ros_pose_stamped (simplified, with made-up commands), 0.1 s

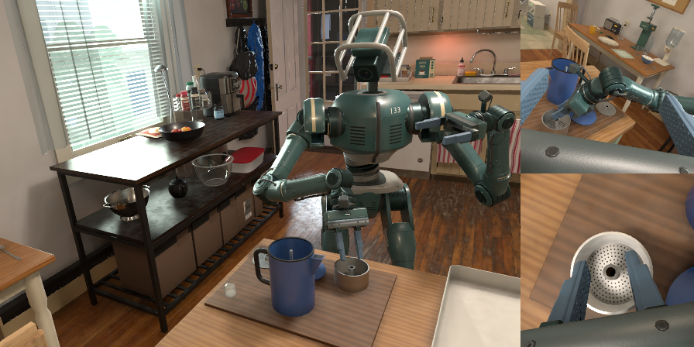R 562 -142 93, 56 9 -82, 16 -99 0, 36. L 412 93 379, 31 -95 -7, -94 -32 11, 110. Base. Camera 1487 -274 673, -93 -10 -34, -8 99 -7
right_pose: {position: {x: 0.5624, y: -0.1420, z: 0.0929}, orientation: {x: -0.951, y: -0.077, z: -0.298, w: 0.023}}
right_gripper: {position: 0.0356}
left_pose: {position: {x: 0.4122, y: 0.0934, z: 0.3788}, orientation: {x: 0.615, y: -0.397, z: 0.530, w: 0.429}}
left_gripper: {position: 0.1100}
base: {forward: 0.0000, left: 0.0000, turn_left: 0.000}

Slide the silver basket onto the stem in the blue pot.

right_pose: {position: {x: 0.5630, y: -0.1423, z: 0.0892}, orientation: {x: -0.951, y: -0.077, z: -0.298, w: 0.023}}
